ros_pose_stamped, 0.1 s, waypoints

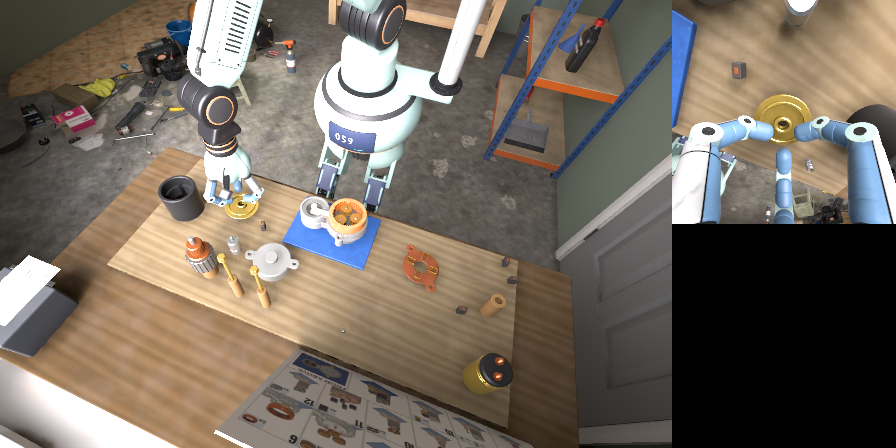R 408 -151 851, 0 0 -100, 1 -100 0, 26, tips 0 -22 133, 18 10 132, -18 10 132. Base. Camera 782 206 1438, -54 -17 -82, -36 93 4
pose: {position: {x: 0.4084, y: -0.1509, z: 0.8505}, orientation: {x: -1.000, y: -0.004, z: -0.002, w: 0.001}}
gripper: {position: 0.0263}
thumb: {thumb_x: 0.0000, thumb_y: -0.0216, thumb_z: 0.1329}
index: {index_x: 0.0181, index_y: 0.0104, index_z: 0.1323}
middle: {middle_x: -0.0182, middle_y: 0.0102, middle_z: 0.1324}
base: {forward: 0.0000, left: 0.0000, turn_left: 0.000}

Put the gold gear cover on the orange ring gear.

pose: {position: {x: 0.4095, y: -0.1483, z: 0.8245}, orientation: {x: -1.000, y: -0.004, z: -0.003, w: 0.007}}
gripper: {position: 0.0256}
thumb: {thumb_x: 0.0000, thumb_y: -0.0215, thumb_z: 0.1321}
index: {index_x: 0.0184, index_y: 0.0105, index_z: 0.1324}
middle: {middle_x: -0.0185, middle_y: 0.0103, middle_z: 0.1326}
base: {forward: -0.0007, left: 0.0000, turn_left: 0.000}
